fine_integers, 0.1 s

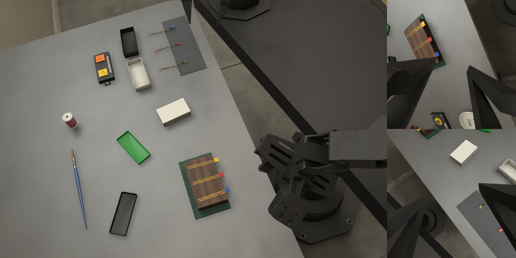R 296 -269 1015, 47 47 -75, 77 -63 9, 66. L 382 149 975, 25 -38 -89, -51 73 -45, 39. Camera 580 359 1627, -15 -50 -85, -87 47 -12
29650,-26877,101464,-24557,-12229,-9909,6600,38151,14916,97499,-8682,28029,-6753,3906

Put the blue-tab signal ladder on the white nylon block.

29648,-26876,101463,-24557,-12227,-9912,6600,39211,13489,96614,-6337,27600,-5693,3001
